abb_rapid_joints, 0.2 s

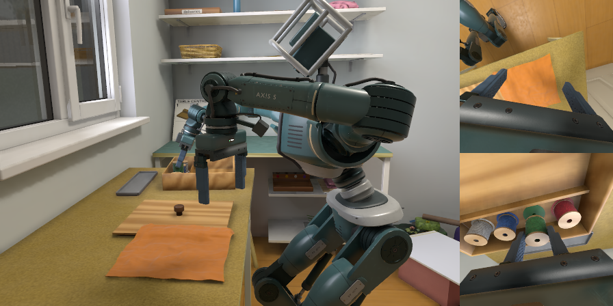R joints 97 77 -98 115 -105 73 -132, 466 -369 79, 38 -5 -93, 13 99 0, 43. L joints 141 73 -125 114 108 -97 -7, 373 352 181, 0 0 -100, 70 71 0, 110. Torso joints 256. Base. Camera 452 1088 410, -12 -97 -20, -99 13 -2
T_ROB_R: MoveAbsJ [96.9,77.1,-97.6,114.9,-105.2,73.1,-132.2], vmax, fine, tool0;
T_ROB_R: g_MoveTo 42.6;
T_ROB_L: MoveAbsJ [140.6,72.7,-125.3,114.0,108.0,-97.1,-6.8], vmax, fine, tool0;
T_ROB_L: g_MoveTo 110.0;
Set_torso [256.1];
Set_base [0.0,0.0,0.0];

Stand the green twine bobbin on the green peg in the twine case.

T_ROB_R: MoveAbsJ [94.7,77.2,-98.6,114.8,-107.2,70.5,-131.5], vmax, fine, tool0;
T_ROB_R: g_MoveTo 32.9;
